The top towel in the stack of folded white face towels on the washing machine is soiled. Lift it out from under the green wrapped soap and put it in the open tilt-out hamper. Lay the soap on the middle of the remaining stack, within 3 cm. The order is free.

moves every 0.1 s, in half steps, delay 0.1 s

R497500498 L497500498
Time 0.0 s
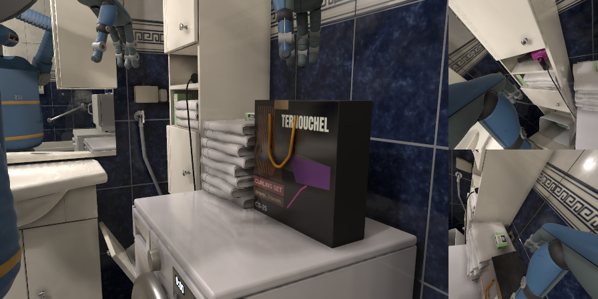C508 R539472468500600500531500595154t526483696i537667699m507668700r478668694e437367415 L412467525500600500470500405153t526517696i537333698m507332700r478331694e295374469

Rt511506502i500505498m500501500
Rt559542501i503524489m500514498r499506498
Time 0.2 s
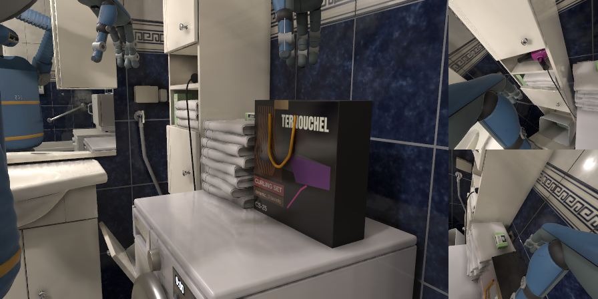C508 R539472468500600500531500595154t529484697i537668698m507668700r478668694e437367415 L412467525500600500470500405153t526517696i537333698m507332700r478331694e296374469

Rt591589479i506545473m500536493r498519493
Rt576626447i508552462m501554481r494546477
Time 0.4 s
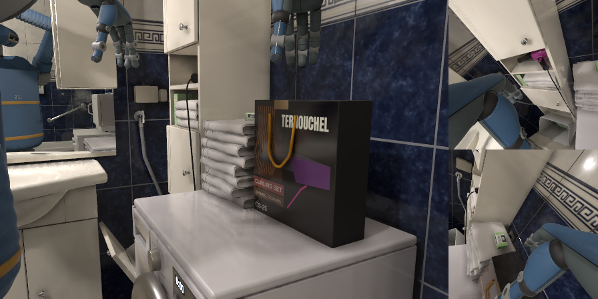C508 R539472468500600500531500595146t570508700i539682692m507678699r477673692e437367415 L412467525500600500470500405153t526517696i537333698m507332700r478331694e296374469

Rt512631427i506534472m501555468r494545474
Rt470592445i504517483m501528480r495535473
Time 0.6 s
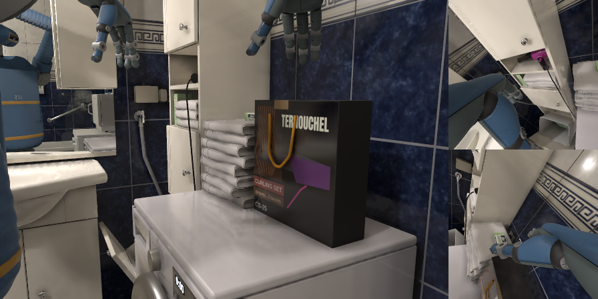C508 R539472468500600500531500595077t628620646i545718667m508728679r472713672e437367415 L412467525500600500470500405153t526517696i537333698m507332700r478331694e296374469

Rt471541475i502508491m500515485r497514487
Rt486510497i501501498m500505495
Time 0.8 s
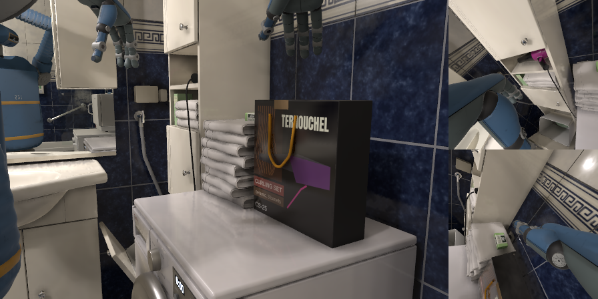C508 R539472468500600500531500595043t600661621i546721664m508738669r470727660e437367415 L412467525500600500470500405153t526517696i537333698m507332700r478331694e296374469

Rt499499501i498475512m500486510r500493506
Rt504495503i496438515m500444525r503463521
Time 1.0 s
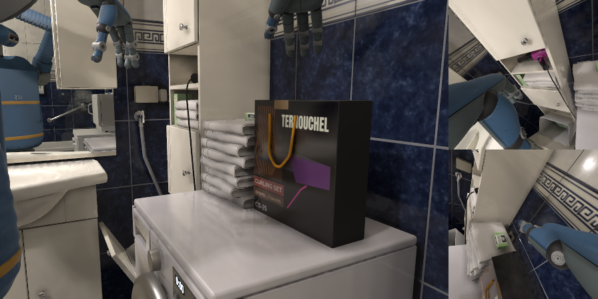C508 R539472468500600500531500595043t598661622i546718667m508741666r470727660e437367415 L412467525500600500470500405153t526517696i537333698m507332700r478331694e296374469

Rt505494504i496421500m501416515r505427520
Rt507493504i498443487m501424495r505423500
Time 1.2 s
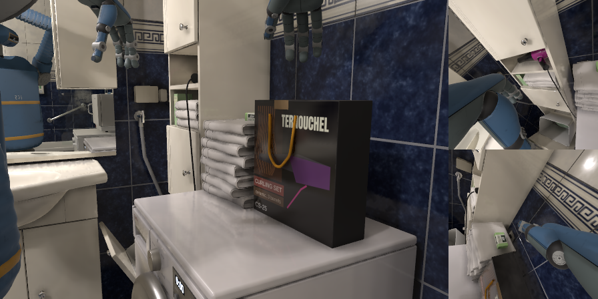C508 R539472468500600500531501595000t600658624i542670681m508698689r472699677e437367415 L412467525500600500470500405153t526517696i537333698m507332700r478331694e296374469

Rm500458490r503449491
Rr501478493
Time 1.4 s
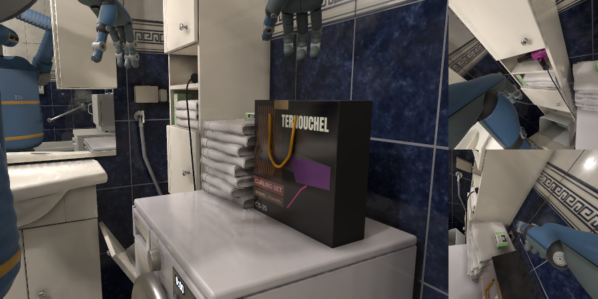C508 R539472468500600500531501595000t604654626i541632669m509645681r476642675e437367415 L412467525500600500470500405153t526517696i537333698m507332700r478331694e296374469

Rm500494497r501489496
hold
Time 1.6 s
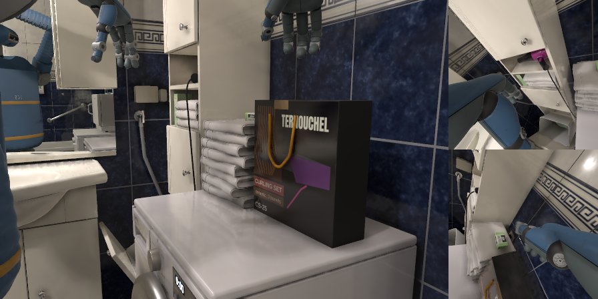C508 R539472468500600500531500595000t606653627i541630668m508638680r476631672e437367415 L412467525500600500470500405153t526517696i537333698m507332700r478331694e296374469

R493514522504506498500
R485536558506516495500
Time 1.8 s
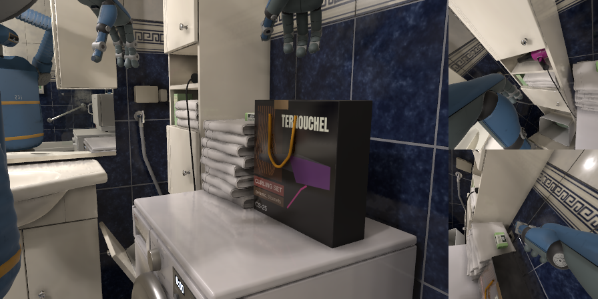C508 R540472468500600500531500595000t606652627i541629668m509636677r477626669e437367415 L412467525500600500470500405153t526517696i537333698m507332700r478331694e296374469

R475558590509524494500
R472570609510530492500e465532544
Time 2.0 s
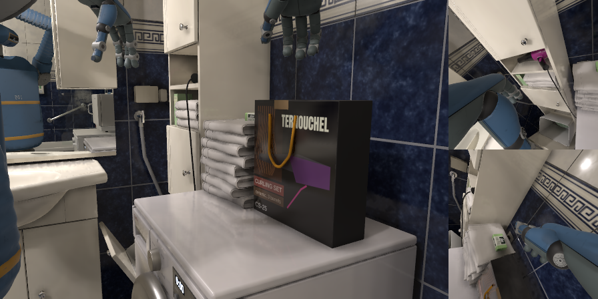C508 R539475473501600502535498594000t606652627i541629668m509635677r477626669e436368417 L412467525500600500470500405153t526517696i537333698m507332700r478331694e296374469

R471576613511532491500e485514519
R471576613512532489500e508498496
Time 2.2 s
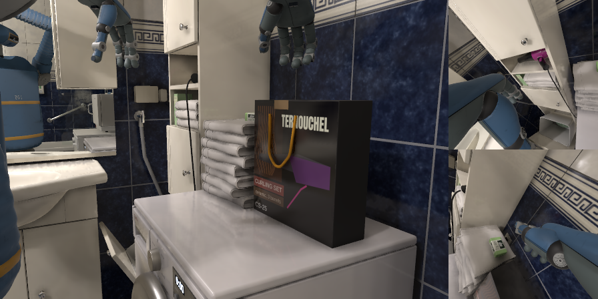C508 R537480482503600504543495590000t606652627i541629668m509635677r477626669e432371421 L412467525500600500470500405153t526517696i537333698m507332700r478331694e296374469

R471574611515532489500e517498497
R469572612515532489500e520506506
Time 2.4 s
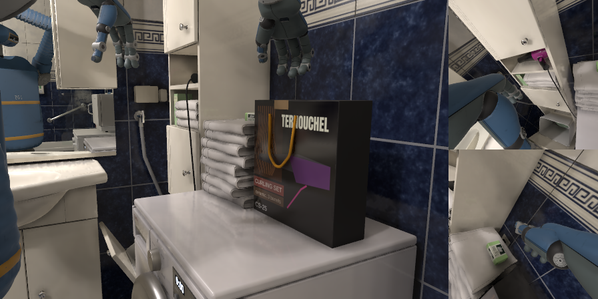C508 R535487492505600506552492585000t606652627i541629668m509635677r477626669e431372422 L412467525500600500470500405153t526517696i537333698m507332700r478331694e296374469

R468572614515532489500e504530534
R467572616515530489500e484554559
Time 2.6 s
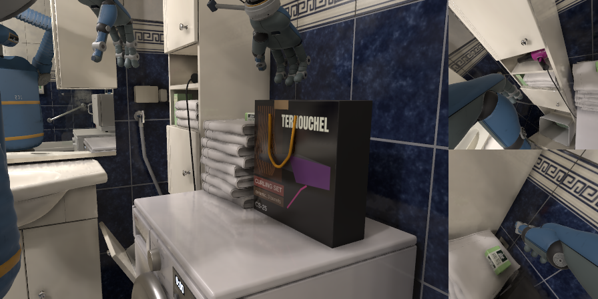C508 R534493501509599509559487580000t606652627i541629668m509635677r477626669e432372422 L412467525500600500470500405153t526517696i537333698m507332700r478331694e296374469

R473576615514530490500e464580582
R479578612514530490500e444606600
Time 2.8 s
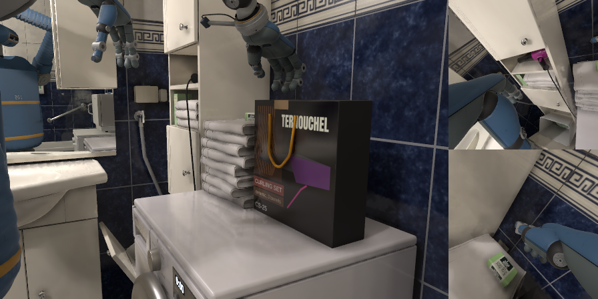C508 R532498511513598512566483573000t606652627i541629668m509635677r477626669e432375425 L412467525500600500470500405153t526517696i537333698m507332700r478331694e296374469

R496582599513524492500
R518584580
